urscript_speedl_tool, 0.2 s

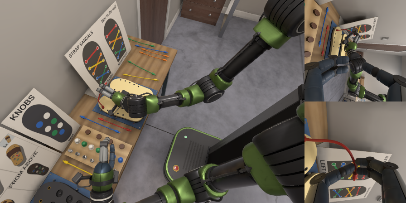R -223 629 417, -86 3 51, -16 -96 -22, 0, tips 0 -9 130, 12 8 131, -12 9 131. L -131 535 146, -6 27 96, 6 -96 27, 27, tips 0 22 129, 12 -21 131, -12 -21 131. Base. Camera 1586, 3 87 49, 100 -3 0

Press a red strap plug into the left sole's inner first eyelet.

speedl(in_tool([-0.030, -0.045, 0.004, 0.24, 0.09, 1.16]), a=5) # right
rq_move(254) # right
set_thumb([0.000, 0.000, 0.000]) # right
set_index([0.000, 0.000, 0.000]) # right
set_middle([0.000, 0.000, 0.000]) # right
speedl(in_tool([0.000, 0.000, 0.000, 0.00, 0.00, 0.00]), a=5) # left
rq_move(201) # left
set_thumb([0.000, 0.000, 0.000]) # left
set_index([0.000, 0.000, 0.000]) # left
set_middle([0.000, 0.000, 0.000]) # left
set_base([0.000, 0.000, 0.00])
